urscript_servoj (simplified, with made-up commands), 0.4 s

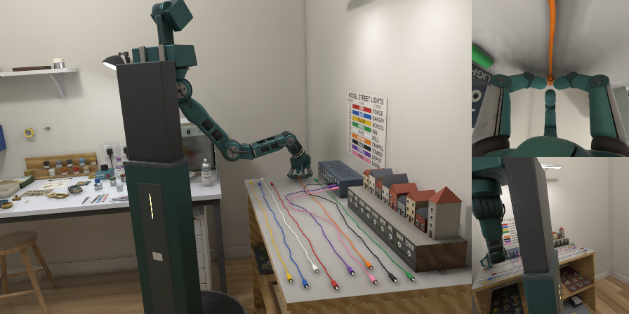R joints 52 30 72 6 -66 -130, 491 -371 16, 52 28 -81, -5 96 29, 14, tips 0 -16 137, 13 7 136, -13 8 136. Torso joints 666. Base. Camera -1257 -939 572, 86 45 -24, 45 -89 -7
servoj([0.9055, 0.5294, 1.2513, 0.0983, -1.1566, -2.2643])
rq_move(231)
set_thumb([0.000, -0.016, 0.137])
set_index([0.013, 0.007, 0.136])
set_middle([-0.013, 0.008, 0.136])
set_torso([0.666])
set_base([0.000, 0.000, 0.0000])

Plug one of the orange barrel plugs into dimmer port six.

servoj([0.9039, 0.5300, 1.1982, 0.0968, -1.1029, -2.2659])
set_index([0.014, 0.008, 0.136])
set_middle([-0.013, 0.008, 0.137])
